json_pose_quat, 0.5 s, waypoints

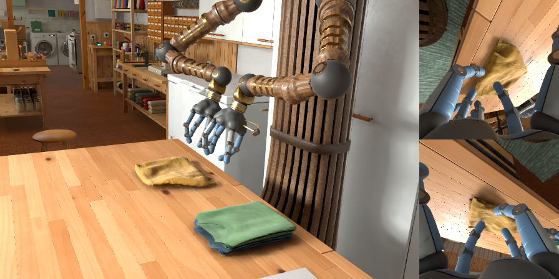R 417 -92 948, 42 5 -91, 29 94 19, 182, tips 0 -142 158, 28 0 179, 0 60 179, -28 0 179. L 431 67 948, 41 -13 -90, 37 93 4, 191, tips 0 151 152, 27 0 179, 0 -60 179, -28 0 179. Base. Camera 1252 1302 1440, -52 -81 -28, -85 53 3
{"right": {"position": [0.417, -0.092, 0.948], "rotation": [0.208, 0.164, 0.962, 0.061], "gripper": 0.182, "thumb": [0.000, -0.142, 0.158], "index": [0.028, 0.000, 0.179], "middle": [0.000, 0.060, 0.179], "ring": [-0.028, 0.000, 0.179]}, "left": {"position": [0.431, 0.067, 0.948], "rotation": [0.217, 0.186, 0.958, -0.023], "gripper": 0.191, "thumb": [0.000, 0.151, 0.152], "index": [0.027, 0.000, 0.179], "middle": [0.000, -0.060, 0.179], "ring": [-0.028, 0.000, 0.179]}, "base": [0.000, 0.000, 0.000]}

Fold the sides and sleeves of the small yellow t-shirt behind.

{"right": {"position": [0.441, -0.091, 0.930], "rotation": [0.145, 0.169, 0.974, 0.053], "ring": [-0.027, 0.000, 0.179]}, "left": {"position": [0.455, 0.072, 0.929], "rotation": [0.151, 0.183, 0.971, -0.030], "ring": [-0.027, 0.000, 0.179]}}
